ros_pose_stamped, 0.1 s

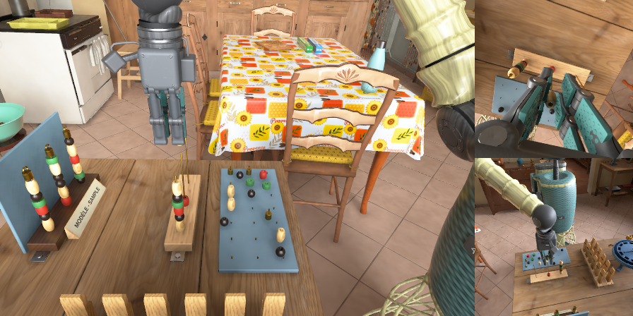R 677 -206 181, 0 -1 -100, -6 -100 1, 16. Camera 613 266 427, -10 -84 -54, -100 9 4
pose: {position: {x: 0.6775, y: -0.2063, z: 0.1812}, orientation: {x: 1.000, y: -0.030, z: 0.000, w: 0.003}}
gripper: {position: 0.0156}

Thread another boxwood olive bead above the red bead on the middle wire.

pose: {position: {x: 0.6778, y: -0.2064, z: 0.1739}, orientation: {x: 1.000, y: -0.029, z: 0.000, w: 0.003}}
gripper: {position: 0.0100}
